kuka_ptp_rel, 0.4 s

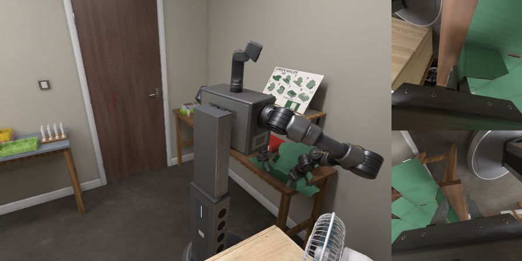R joints 51 59 -96 128 -42 -34 55, 319 -238 66, 14 35 -93, -98 17 -9, 42. L joints 53 16 -90 95 -51 -24 55, 390 -35 31, -2 -48 -88, 99 -10 3, 3. Torso joints 854. Base. Camera -824 -777 928, 56 72 -41, 78 -62 -1

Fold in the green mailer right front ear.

R: PTP_REL {A1 1.03, A2 -5.36, A3 1.12, A4 -13.49, A5 -0.66, A6 8.48, A7 -8.74}
R: GRIP(0.5)
L: PTP_REL {A1 -0.01, A2 -0.03, A3 -0.01, A4 0.04, A5 -0.02, A6 -0.06, A7 0.05}
L: GRIP(1.5)
